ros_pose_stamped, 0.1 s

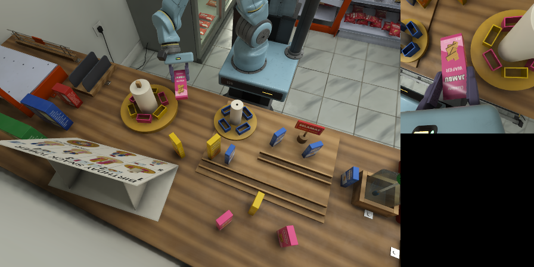R 404 -194 960, 59 31 -75, 46 -89 0, 43. Base. Camera 888 171 1604, -42 -25 -87, -40 91 -7
pose: {position: {x: 0.4045, y: -0.1937, z: 0.9601}, orientation: {x: -0.908, y: -0.222, z: -0.344, w: 0.086}}
gripper: {position: 0.0427}
base: {forward: 0.0000, left: 0.0000, turn_left: 0.000}

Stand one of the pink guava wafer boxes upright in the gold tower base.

pose: {position: {x: 0.3989, y: -0.2094, z: 0.9685}, orientation: {x: -0.937, y: -0.165, z: -0.303, w: 0.056}}
gripper: {position: 0.0334}
